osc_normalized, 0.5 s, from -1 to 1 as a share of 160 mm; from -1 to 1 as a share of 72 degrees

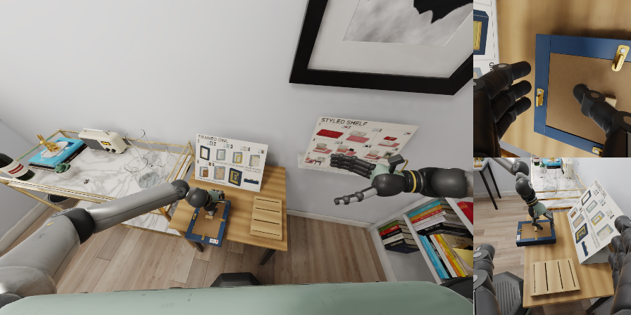R 398 -326 429, 30 89 -34, 95 -30 7, 126, tips 0 -75 145, 23 74 147, 0 74 147, -23 74 147. L 502 86 69, 33 -23 -91, -90 21 -38, 46, tips 0 33 145, 23 -31 146, 0 -31 147, -23 -31 147. Base. Camera 131 -4 844, 66 -2 -75, -3 -100 0

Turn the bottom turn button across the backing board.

[0.002, 0.000, -0.001, 0.000, 0.000, 0.000, -1.00, 0.000, 0.000, 0.000, 0.000, 0.000, 0.000, 0.000, 0.000, 0.000, 0.000, 0.000, 0.000, 0.510, 0.149, -0.054, 0.000, 0.000, 0.000, 0.27, 0.000, 0.000, 0.000, 0.000, 0.000, 0.000, 0.000, 0.000, 0.000, 0.000, 0.000, 0.000, 0.000, 0.000, 0.000]
